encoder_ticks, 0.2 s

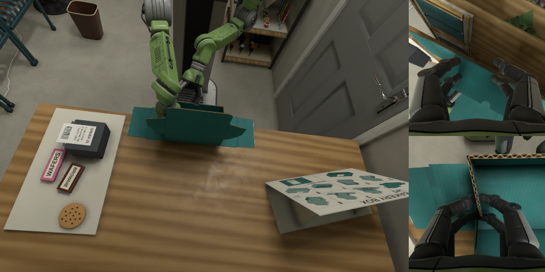R joints -13 17 57 15 39 -115 -40, 576 -80 846, -8 0 -100, -2 100 0, 0, tips 18 -3 144, 18 11 144, -18 6 139, -18 -7 139. L joints -37 -33 37 95 0 -62 -15, 471 -22 845, 71 -24 -66, -10 89 -44, 60, tips 18 38 147, 18 -37 147, -18 -38 147, -18 37 146. Torso joints 720. Base. Camera 1019 -14 1637, -44 10 -89, -5 99 13
1901,2243,2702,2220,2493,741,1593,0,18,-3,144,18,11,144,-18,6,139,-18,-7,139,1629,1675,2466,3129,2047,1343,1874,60,18,38,147,18,-37,147,-18,-38,147,-18,37,146,720,0,0,2048

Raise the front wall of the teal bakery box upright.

1892,2248,2683,2241,2505,723,1611,0,18,9,138,18,-2,138,-18,-5,133,-18,5,133,1629,1672,2481,3122,2050,1334,1877,60,18,38,147,18,-38,147,-18,-41,147,-18,38,147,717,0,0,2048
